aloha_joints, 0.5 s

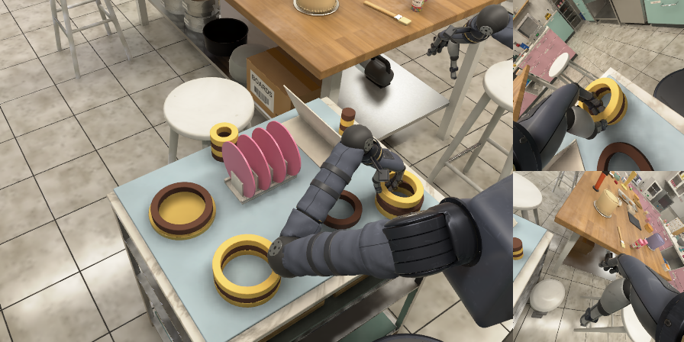R joints 85 43 -70 87 -119 79 -138, 661 -231 261, 0 0 -100, 100 0 0, 96, tips 15 -12 123, 21 106 124, 4 106 125, -13 107 122, -28 104 102. L joints 35 32 -39 120 72 -87 -26, 400 59 110, 0 0 -100, -3 100 0, 13, tips 15 -32 124, 24 -59 126, 6 -60 125, -10 -40 61, -21 -40 55. Torso joints 684. Base. Camera -323 652 1128, 64 -21 -74, -31 -95 0
[0.618, 0.552, -0.683, 2.096, 1.253, -1.522, -0.456, 0.13, 0.015, -0.032, 0.124, 0.024, -0.059, 0.126, 0.006, -0.060, 0.125, -0.010, -0.040, 0.061, -0.021, -0.040, 0.055, 1.484, 0.743, -1.216, 1.521, -2.085, 1.380, -2.410, 1.00, 0.015, -0.012, 0.123, 0.021, 0.106, 0.124, 0.004, 0.106, 0.125, -0.013, 0.107, 0.122, -0.028, 0.104, 0.102, 0.684, 0.000, 0.000, 0.000]

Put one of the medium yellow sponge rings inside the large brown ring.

[0.424, 0.881, -0.301, 2.315, 1.402, -1.454, -0.258, 0.00, 0.016, -0.042, 0.122, 0.023, -0.053, 0.124, 0.007, -0.055, 0.123, -0.010, -0.041, 0.057, -0.021, -0.042, 0.052, 1.485, 0.743, -1.216, 1.522, -2.085, 1.381, -2.410, 1.00, 0.015, -0.012, 0.123, 0.021, 0.106, 0.124, 0.004, 0.106, 0.125, -0.013, 0.107, 0.122, -0.028, 0.104, 0.102, 0.684, 0.000, 0.000, 0.000]
